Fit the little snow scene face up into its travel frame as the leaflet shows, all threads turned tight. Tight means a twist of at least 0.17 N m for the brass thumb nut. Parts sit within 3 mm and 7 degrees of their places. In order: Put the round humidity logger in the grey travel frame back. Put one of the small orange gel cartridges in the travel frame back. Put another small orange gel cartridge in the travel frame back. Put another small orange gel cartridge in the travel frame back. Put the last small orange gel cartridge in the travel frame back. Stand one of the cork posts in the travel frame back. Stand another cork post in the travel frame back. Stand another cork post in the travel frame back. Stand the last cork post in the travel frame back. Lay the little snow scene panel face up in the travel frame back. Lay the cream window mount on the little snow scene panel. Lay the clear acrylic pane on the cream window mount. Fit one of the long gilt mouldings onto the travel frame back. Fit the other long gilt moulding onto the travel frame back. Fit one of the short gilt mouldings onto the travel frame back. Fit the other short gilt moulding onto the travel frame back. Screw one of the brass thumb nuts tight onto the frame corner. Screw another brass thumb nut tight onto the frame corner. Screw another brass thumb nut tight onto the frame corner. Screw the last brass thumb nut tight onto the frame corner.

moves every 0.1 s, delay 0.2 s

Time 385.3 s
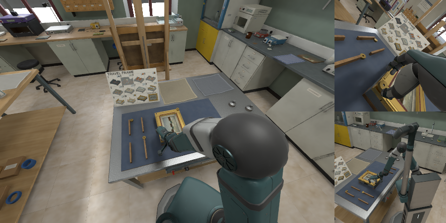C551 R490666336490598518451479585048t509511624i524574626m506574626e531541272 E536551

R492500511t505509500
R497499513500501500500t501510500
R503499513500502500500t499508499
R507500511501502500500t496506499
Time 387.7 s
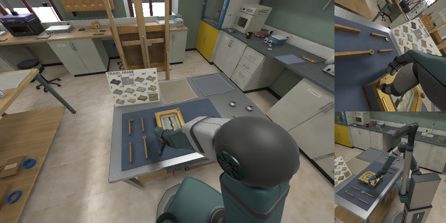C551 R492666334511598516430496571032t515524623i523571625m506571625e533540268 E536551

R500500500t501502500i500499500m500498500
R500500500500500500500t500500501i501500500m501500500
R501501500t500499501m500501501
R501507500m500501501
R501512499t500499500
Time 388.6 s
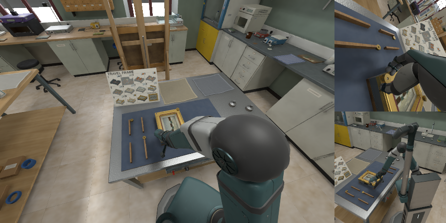C551 R493669334515598516427500568033t515523625i524571625m506571625e532541270 E536551

hold
R499500499
R498499498t500505500i500496500m500495500
hold
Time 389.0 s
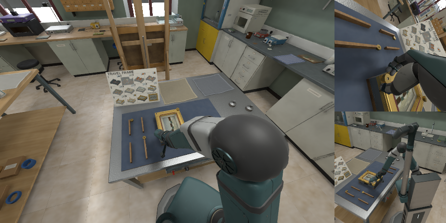C551 R493669333515598516427500568033t515523625i523571625m506571625e531541270 E536551

Rt500505500i500496500m500495500
Rt499500500i500496500m500495500
R500500500500500500500t500499500i500496501m500495500
Ri500496501m500495500
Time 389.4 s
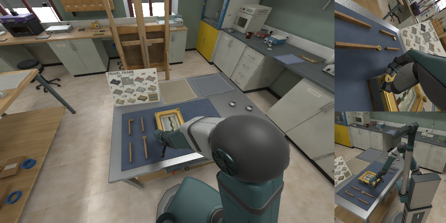C551 R492669333514598516427500568024t515527625i524566625m506565626e531541270 E536551

Ri500495500m500499500
Ri500493499
Ri500493499
Ri500496500m500500499
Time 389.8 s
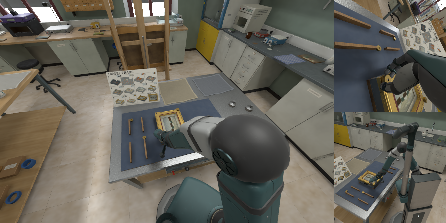C551 R492669333514598516427499568021t515526625i524560626m506563626e531541270 E536551

Rt501512497i499496498m500494497
Rt502522493i498492496m500489495
R501500500499501500500t502525492i498490495m499488495
R501500501497505503500t502523493
R501499502495511506500i498490496m499488495
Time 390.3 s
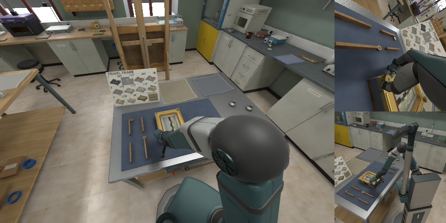C551 R492669333514598516427500568016t515529624i524558625m506562625e531541270 E536551

R502499502493515508500t502523492m500487495
R502499502493516509500t503526491i498489496m500486494
R502500502493517509500
R503500502494517510500t505526491
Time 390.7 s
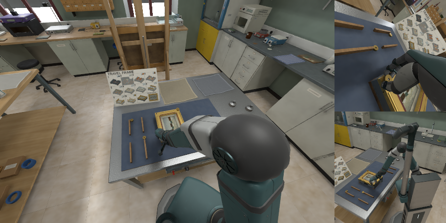C551 R493669333504600503444500583015t513529624i524556624m506562625e532541270 E536551

R503500501495516509500
R503500501496513508500
R503500501498508505500
hold
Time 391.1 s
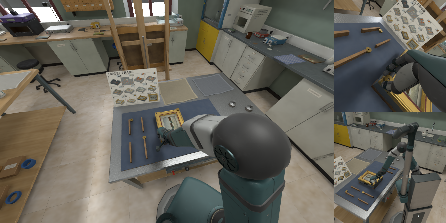C551 R493669334491600497463500593014t515530624i524555624m506562625e533541271 E536551

hold
Rt503520493i498493497m500489495
Rt501507498i499498499m500496499
Rt500499500i500501500m500501500
Rt500497500i500503500m499503500
Rt500495500i500504500m500505500
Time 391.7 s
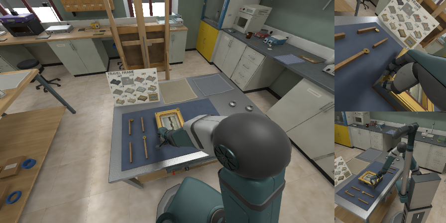C551 R493669334491599497464499593017t515528624i525557625m507563625e533541271 E536551

Rt500492500i500513500m500509500
Rt500494500i499515500m500506500
Rt500498500i499509500
R499500499t500501500
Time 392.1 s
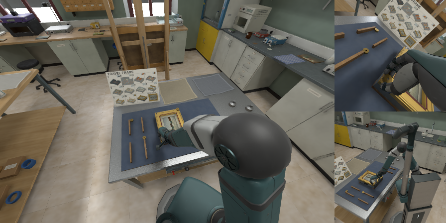C551 R493669334491600497464500593031t515522624i525566625m506570625e533541271 E536551

Ri500499501
hold
hold
hold
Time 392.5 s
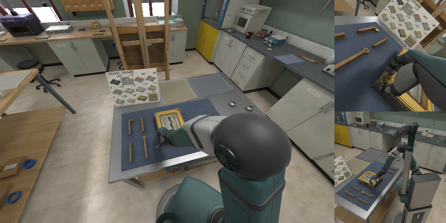C551 R493669333491600497464500593035t515522624i524572625m506572625e533541271 E536551

R500500500503492495500
R500500500506484490500
R499500499508480488500
R499500499508480488500
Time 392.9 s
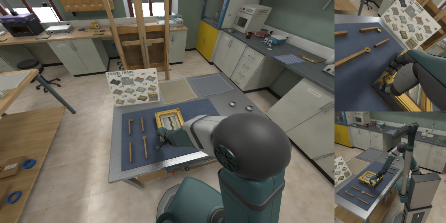C551 R493669334500600502450499586035t515522624i524572626m506572625e533541271 E536551

R499500499508480488500
R499500499508482489500
R499500499505489493500
Rt500505500i500494500m500495500
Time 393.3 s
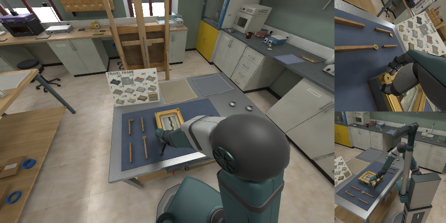C551 R493669334513598514429499571035t515522624i524572626m506572625e532541270 E536551

hold
R500500499500500500500t500505500i500493500m500495500
Rt500504500i500493500m500495500
Rt500504500i500493500m500495500
